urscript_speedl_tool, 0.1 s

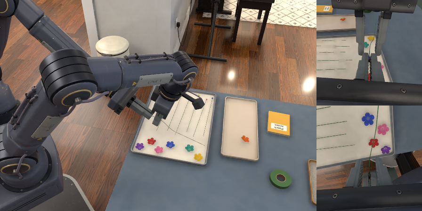R -3 691 671, -27 96 11, -37 0 -93, 23. L -33 686 686, 81 45 -39, -43 0 -90, 3. Camera 806, 0 69 73, 100 0 0

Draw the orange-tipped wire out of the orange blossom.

speedl(in_tool([0.000, 0.000, 0.000, 0.00, 0.00, 0.00]), a=5) # right
rq_move(201) # right
speedl(in_tool([0.000, 0.000, 0.000, 0.00, 0.00, 0.00]), a=5) # left
rq_move(255) # left
